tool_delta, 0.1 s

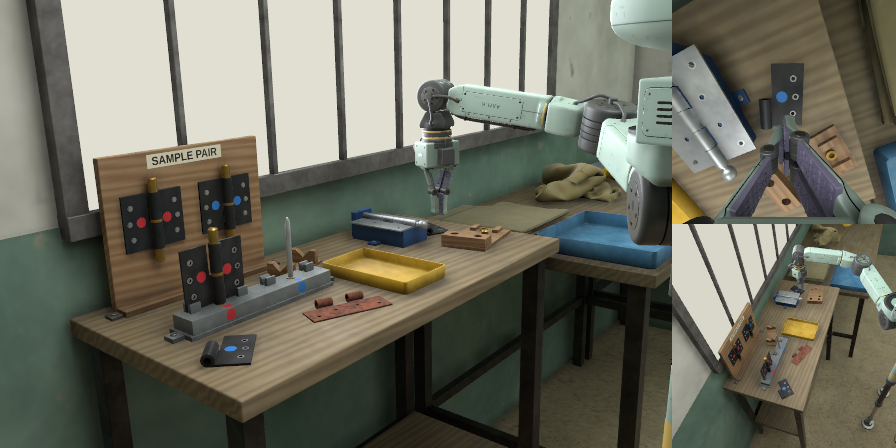R 214 328 1446, 0 100 0, 92 0 39, 0. Base. Camera 390, -1 24 97, 100 4 0

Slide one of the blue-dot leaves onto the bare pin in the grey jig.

R506510508500500502500
